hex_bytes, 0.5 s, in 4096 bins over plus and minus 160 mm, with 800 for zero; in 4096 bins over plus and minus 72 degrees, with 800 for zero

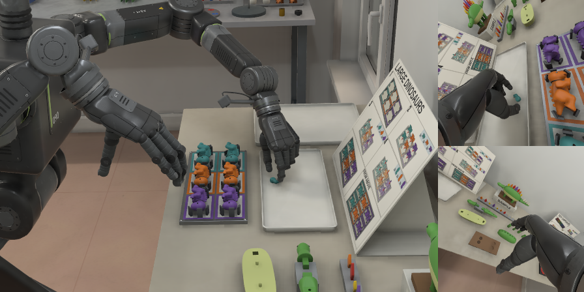R -137 493 890, 0 100 0, 99 0 -12, 96, tips 15 -12 123, 21 106 124, 4 106 125, -13 107 122, -28 104 102. L 101 793 1401, 0 100 0, -41 0 91, 25, tips 15 -20 124, 15 -75 125, 7 -44 74, -10 -40 66, -21 -39 60. Base. Camera 827, -2 46 89, 100 4 0

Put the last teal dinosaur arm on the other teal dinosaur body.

8008008008008008000008008008008008008008008008008008008008008008007FD8008A78008007F0DD48027C0801802845801800800800800800800800800800800800800
